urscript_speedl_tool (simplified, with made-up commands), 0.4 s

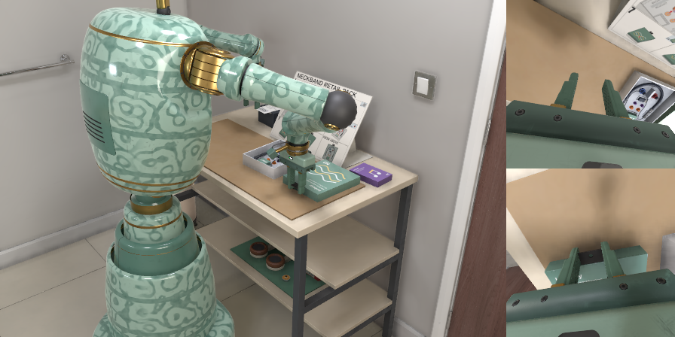R 126 812 1469, 1 100 0, -62 1 78, 34. L -10 693 1878, 1 100 0, 78 0 -62, 40. Base. Camera 844, 0 45 89, 100 1 0

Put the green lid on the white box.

right: speedl(in_tool([-0.013, 0.012, -0.104, 0.00, 0.00, -0.20]), a=5)
right: rq_move(192)
left: speedl(in_tool([0.000, 0.000, 0.000, 0.00, 0.00, 0.00]), a=5)
left: rq_move(162)
set_base([0.000, 0.000, 0.000])
